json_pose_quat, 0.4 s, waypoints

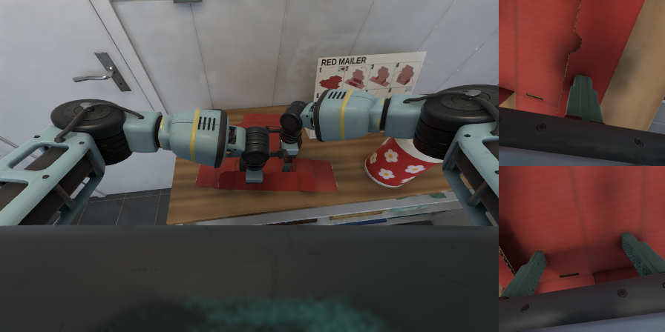R 539 -135 15, 0 -1 -100, 100 0 0, 100. L 443 -15 38, 15 0 -99, -99 1 -15, 0. Base. Head 0 57. Camera 153 0 554, 54 0 -84, 0 -100 0
{"right": {"position": [0.539, -0.135, 0.015], "rotation": [0.004, 0.705, 0.709, -0.003], "gripper": 0.100}, "left": {"position": [0.443, -0.015, 0.038], "rotation": [0.051, -0.702, 0.708, -0.054], "gripper": 0.000}, "base": [0.000, 0.000, 0.000], "head": [0.001, 1.000]}

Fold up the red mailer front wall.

{"right": {"position": [0.536, -0.136, 0.000], "rotation": [0.007, 0.703, 0.711, -0.003]}, "left": {"position": [0.438, -0.013, 0.039], "rotation": [0.058, -0.702, 0.708, -0.057]}}
